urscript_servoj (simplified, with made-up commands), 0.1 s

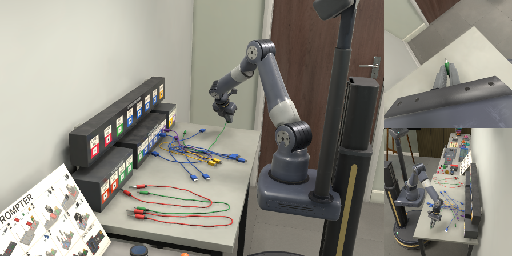R joints 40 41 84 -44 51 97, 375 -426 70, -21 -53 -82, -93 35 1, 10. Torso joints 422. Base. Camera 92 1609 758, 21 -92 -34, -97 -24 3
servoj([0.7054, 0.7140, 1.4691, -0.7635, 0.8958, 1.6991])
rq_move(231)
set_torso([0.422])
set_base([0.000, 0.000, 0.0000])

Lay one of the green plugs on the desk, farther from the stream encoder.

servoj([0.7070, 0.7225, 1.4673, -0.7675, 0.8901, 1.7036])
rq_move(255)
set_base([0.000, 0.000, -0.0001])
